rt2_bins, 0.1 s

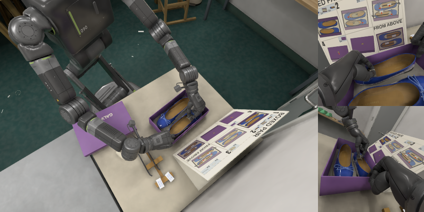R 595 -137 62, 10 45 -89, 62 67 41, 0, tips 21 44 80, 17 47 124, 6 43 75, -10 40 66, -22 39 60. L 634 18 47, 4 -41 -91, -99 13 -11, 0, tips 16 -39 124, 17 -54 126, 6 -45 62, -10 -43 56, -22 -42 51. Base. Camera 688 -354 902, -24 35 -91, 81 59 1

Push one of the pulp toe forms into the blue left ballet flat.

0 127 126 129 128 128 128 255 128 128 128 128 128 128 128 128 128 128 128 128 128 128 128 128 128 128 128 128 128 255 128 128 128 128 128 128 128 128 128 128 128 128 128 128 128 128 128 128
